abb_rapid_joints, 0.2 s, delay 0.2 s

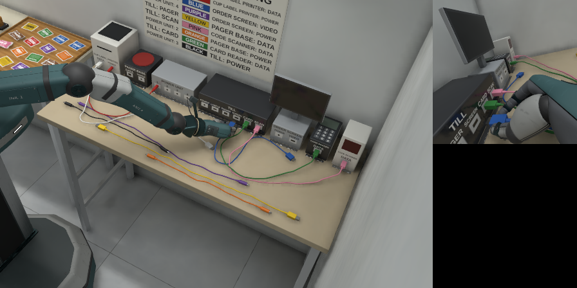R joints -43 80 56 -22 69, 639 594 894, 9 85 -52, 100 -9 2, 7, tips 15 32 125, 15 61 126, 7 45 65. Torso joints 711. Base. Camera 1056 -468 2039, -27 62 -74, 88 47 6
MoveAbsJ [-43.2,80.2,55.8,-22.3,68.8], vmax, fine, tool0;
g_MoveTo 6.5;
Set_thumb [14.7,31.5,124.7];
Set_index [15.3,61.5,125.9];
Set_middle [6.5,44.6,65.5];
Set_torso [711.5];
Set_base [0.0,0.0,0.0];

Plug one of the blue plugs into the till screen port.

MoveAbsJ [-43.6,81.2,54.1,-22.2,69.2], vmax, fine, tool0;
g_MoveTo 0.0;
Set_thumb [15.1,38.3,122.8];
Set_index [16.1,55.1,123.9];
Set_middle [6.5,44.7,65.7];
